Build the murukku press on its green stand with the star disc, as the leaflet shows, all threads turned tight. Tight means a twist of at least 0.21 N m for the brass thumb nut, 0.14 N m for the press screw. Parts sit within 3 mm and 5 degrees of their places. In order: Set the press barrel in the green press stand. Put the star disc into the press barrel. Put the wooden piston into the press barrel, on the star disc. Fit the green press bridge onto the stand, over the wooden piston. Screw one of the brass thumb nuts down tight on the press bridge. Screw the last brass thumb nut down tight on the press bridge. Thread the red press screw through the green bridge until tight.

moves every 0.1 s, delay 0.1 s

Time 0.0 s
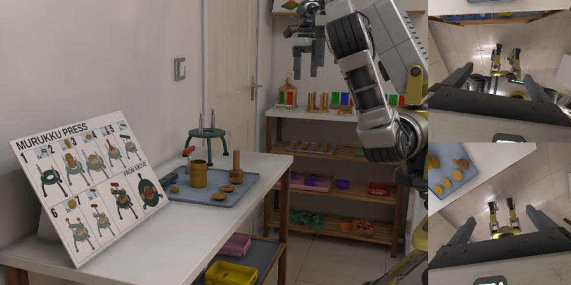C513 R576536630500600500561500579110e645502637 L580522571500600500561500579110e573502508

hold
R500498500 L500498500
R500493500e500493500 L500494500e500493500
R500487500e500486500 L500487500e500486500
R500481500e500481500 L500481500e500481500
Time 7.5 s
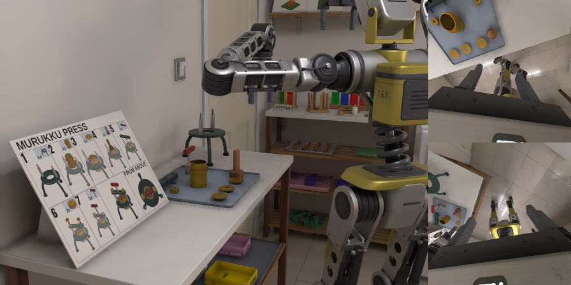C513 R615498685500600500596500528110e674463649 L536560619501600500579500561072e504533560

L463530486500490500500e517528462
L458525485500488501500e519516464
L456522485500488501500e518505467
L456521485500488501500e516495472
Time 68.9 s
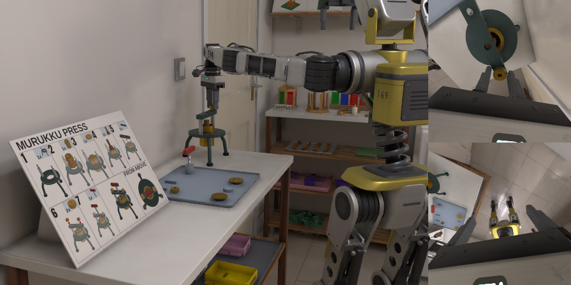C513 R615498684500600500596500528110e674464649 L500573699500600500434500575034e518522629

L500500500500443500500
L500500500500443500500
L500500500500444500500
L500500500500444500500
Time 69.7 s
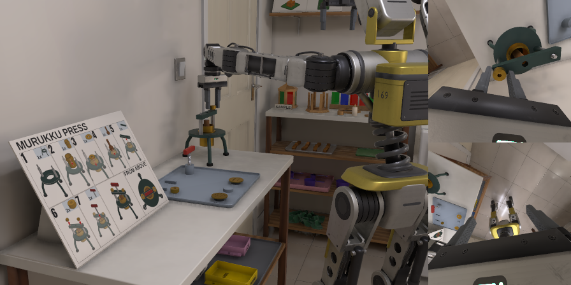C513 R615498684500600500596500528110e674464649 L500573699500600500432500427034e518522629

L500500500500444500500
L500500500500443500500
L500500500500443500500
L500500500500444499500
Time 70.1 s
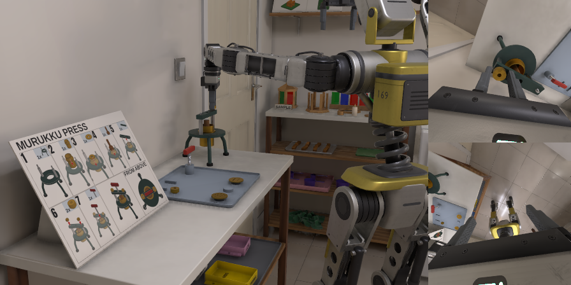C513 R615498684500600500596500528110e674464649 L500573699500600500509500400034e518522629

L500500500500444499500
L500500500500443500500e500496500
L500500500500443500500
L500499500500444500500
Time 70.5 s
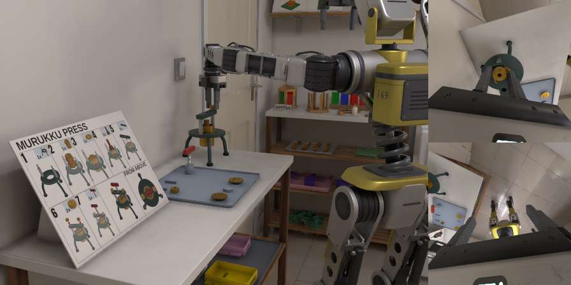C513 R615498684500600500596500528110e674464649 L500573699500600500580500440034e518521629

L500500500500449500479
L500500500500474500500
L500500500500505500500
L500500500500532500500
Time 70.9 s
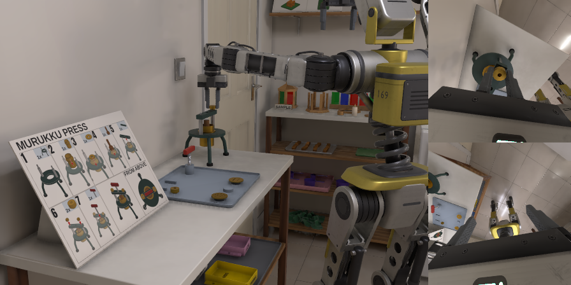C513 R615498684500600500596500528110e674464649 L500572699500600500597500474027e518521629

L500500500500548500500
L500500500500555500500
L500500500500557500500
L500500500500557500500
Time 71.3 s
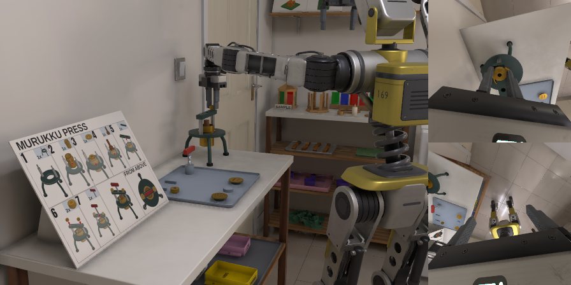C513 R615498684500600500596500528110e674464649 L500573699500600500552500414027e518521629

L500500500500556501500
L500501500500556501500
L500501500500557500500
L500501500500557500500
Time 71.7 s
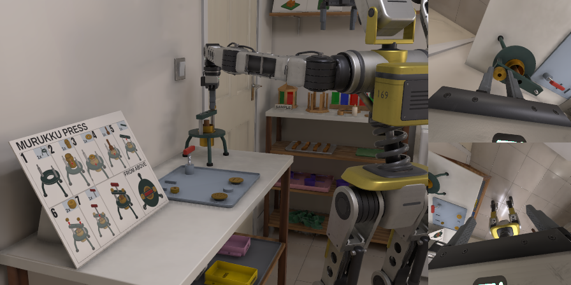C513 R615498684500600500596500528110e674464649 L500573699500600500471500404027e518522629

L500501500500557500500
L500501500500556500500
L500501500500556500500
L500501500500557500500
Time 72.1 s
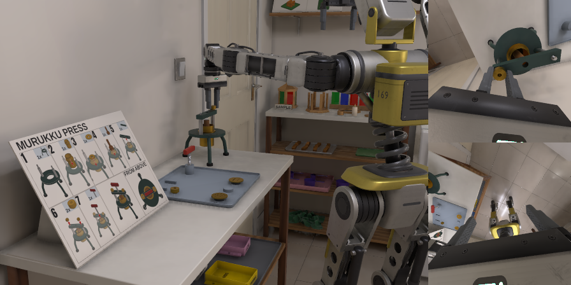C513 R615498684500600500596500528110e674464649 L500573699500600500410500457027e518522629

L500501500501557500500
L500501500501557500500
L500501500500556500500
L500501500500556500500
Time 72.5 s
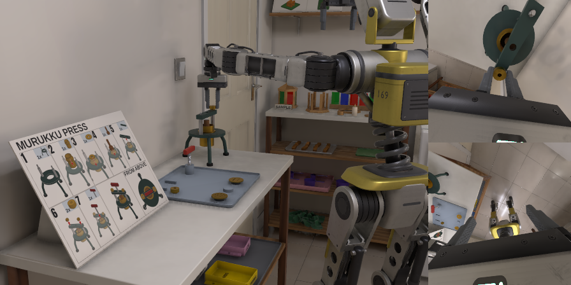C513 R615498684500600500596500528110e674464649 L500573699500600500408500538027e518522629

L500501500500557501500
L500501500500557501500
L500501500500557500500
L500501500500556500500
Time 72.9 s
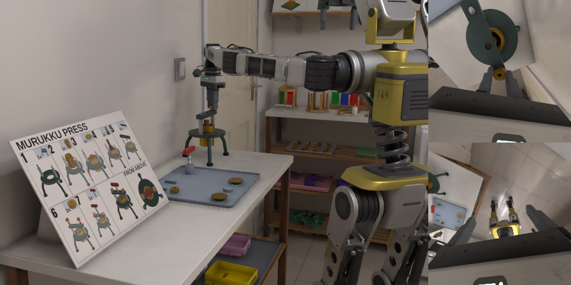C513 R615498684500600500596500528110e674464649 L500573699500600500467500594027e518523629

L500501500500556500500
L500501500500557500500e500496499
L500501500500557500500
L500501500500557500500
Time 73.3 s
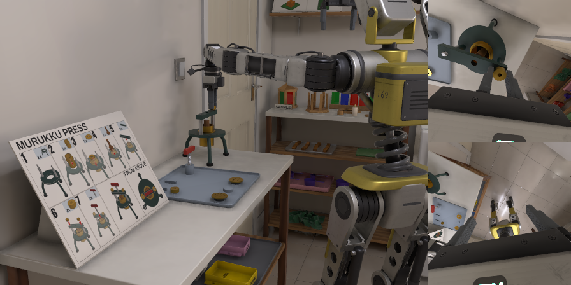C513 R615498684500600500596500528110e674464649 L500573699500600500548500588027e518522629

L500501500500553500500
L500501500500533500500
L500501500500512500500
hold
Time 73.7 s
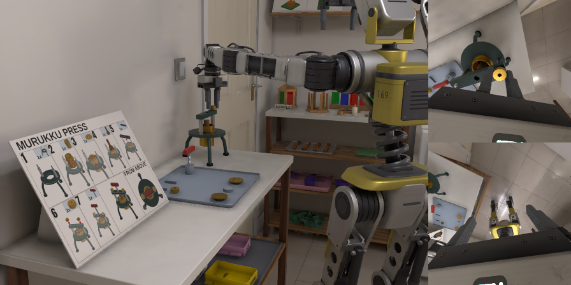C513 R615498684500600500596500528110e674464649 L500573699500600500584500554027e518522629

hold
L500501500500492500510
L500501500500482500508
L500500500500466500500
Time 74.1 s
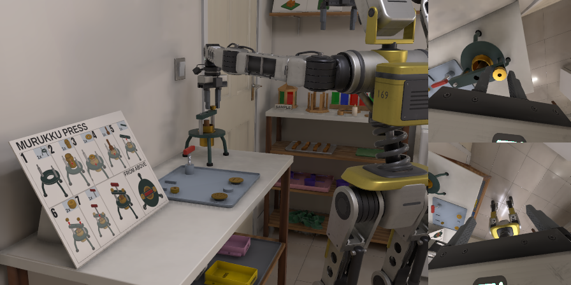C513 R615498684500600500596500528110e674464649 L500573699500600500577500564036e518522629

L500499500500452500500
L500499500500445500500
L500500500500443500500
L500500500500443500500
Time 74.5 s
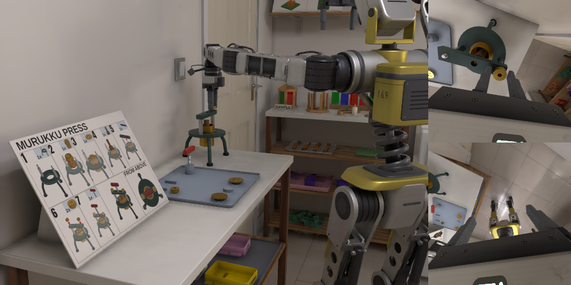C513 R615498684500600500596500528110e674464649 L500573699500600500512500599035e518522629

L500500500500444500500
L500500500500444500500
L500500500500443500500
L500500500500443500500
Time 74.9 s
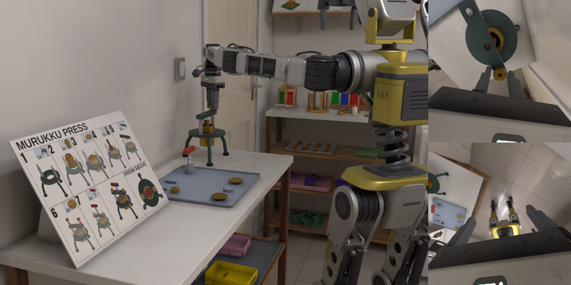C513 R615498684500600500596500528110e674464649 L500573699500600500434500575035e518522629

L500500500500444500500
L500500500500444500500
L500500500500443500500
L500500500500443500500
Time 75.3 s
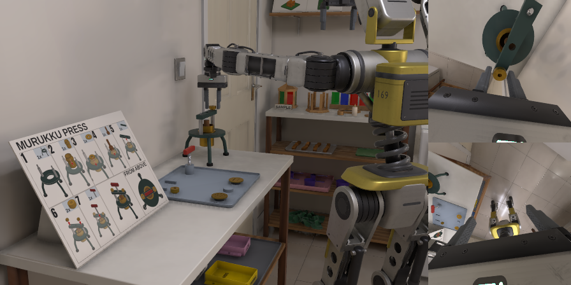C513 R615498684500600500596500528110e674464649 L500573699500600500400500501035e518522629

L500500500500444500500
L500500500500444500500
L500500500500443500500
L500500500500443500500e500496499
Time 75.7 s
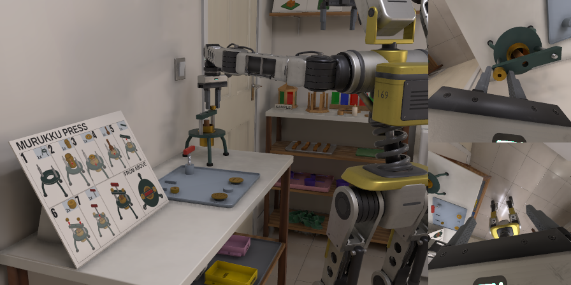C513 R615498684500600500596500528110e674464649 L500573699500600500432500427035e518522629

L500500500500444500500
L500499500500444500500
L500500500500444500500
L500500500500443500500
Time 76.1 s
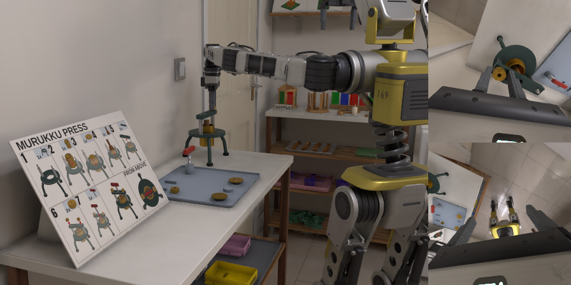C513 R615498684500600500596500528110e674464649 L500573699500600500509500400035e518521629

L500500500500443500500
L500500500500444499500
L500500500500444499500
L500500500500443500500
